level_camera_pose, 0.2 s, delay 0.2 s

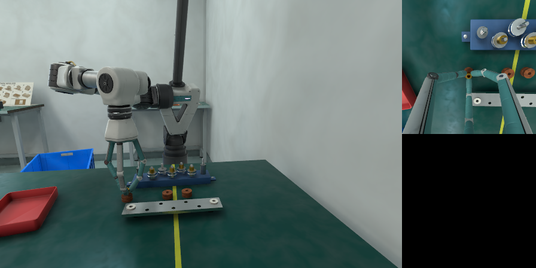R -209 295 560, 0 100 0, 93 0 -37, 11, tips 0 -12 199, 10 6 199, -10 6 199. Base. Camera 329, 0 24 97, 100 0 0
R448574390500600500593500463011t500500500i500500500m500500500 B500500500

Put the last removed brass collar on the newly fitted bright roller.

R454559399500600500593500463000t500506498i493496497m507495497
